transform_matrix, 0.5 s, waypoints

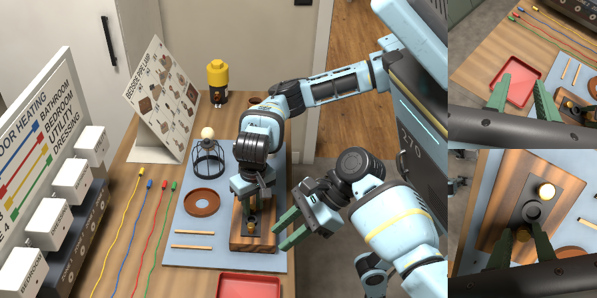R 516 -51 84, -1 0 -100, 93 38 -1, 30. L 506 178 240, 71 6 -71, 8 -100 0, 35. Base. Camera 680 699 927, -10 -76 -64, -99 16 -4
right matrix: -0.375 0.927 -0.008 0.516 0.927 0.375 -0.003 -0.051 0.000 -0.009 -1.000 0.084; gripper: 0.030
left matrix: 0.704 0.084 0.705 0.506 0.060 -0.996 0.059 0.178 0.708 0.001 -0.706 0.240; gripper: 0.035
base: 0.000 0.000 0.000

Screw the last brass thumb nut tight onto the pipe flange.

right matrix: -1.000 0.030 -0.005 0.517 0.030 1.000 -0.007 -0.051 0.005 -0.007 -1.000 0.084
